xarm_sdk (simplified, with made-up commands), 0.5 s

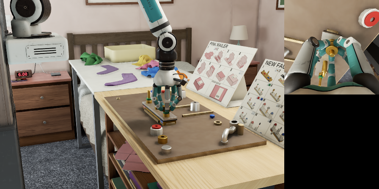R 513 -171 83, 0 0 -100, -76 65 0, 27, tips 0 -20 147, 20 -6 147, 13 18 146, -13 19 147, -20 -6 146. Base. Camera 5 -1262 457, 34 90 -26, 93 -36 -2
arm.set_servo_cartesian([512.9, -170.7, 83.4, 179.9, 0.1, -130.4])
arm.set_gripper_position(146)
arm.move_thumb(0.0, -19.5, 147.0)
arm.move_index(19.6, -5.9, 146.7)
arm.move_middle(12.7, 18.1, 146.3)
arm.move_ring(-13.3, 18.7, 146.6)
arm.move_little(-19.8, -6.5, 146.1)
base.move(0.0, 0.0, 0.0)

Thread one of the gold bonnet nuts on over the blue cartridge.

arm.set_servo_cartesian([512.5, -170.5, 71.5, 179.9, 0.1, -130.4])
arm.set_gripper_position(67)
arm.move_thumb(0.0, -8.4, 141.3)
arm.move_index(3.4, -1.4, 137.8)
arm.move_middle(2.5, 6.0, 138.3)
arm.move_ring(-2.4, 5.4, 138.4)
arm.move_little(-6.6, -2.2, 139.2)
